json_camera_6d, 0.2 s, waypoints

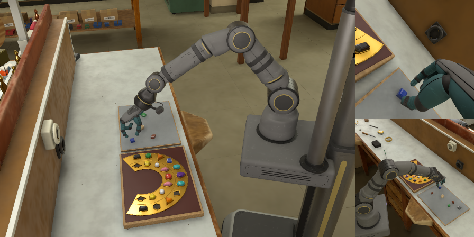R -167 56 1280, 2 82 57, -96 18 -21, 14, tips 13 20 105, 13 58 106, 5 36 62. Base. Camera 808, -3 -82 -57
{"arm": {"position": [-0.167, 0.056, 1.280], "rotation": [0.277, 0.544, -0.792, -0.961, 0.176, -0.214], "gripper": 0.014, "thumb": [0.013, 0.020, 0.105], "index": [0.013, 0.058, 0.106], "middle": [0.005, 0.036, 0.062]}, "base": [0.000, 0.000, 0.000]}

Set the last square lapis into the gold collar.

{"arm": {"position": [-0.166, 0.062, 1.284], "rotation": [0.277, 0.544, -0.792, -0.961, 0.177, -0.214], "gripper": 0.015, "thumb": [0.013, 0.020, 0.105], "index": [0.013, 0.058, 0.106], "middle": [0.005, 0.037, 0.062]}, "base": [0.000, 0.000, 0.000]}
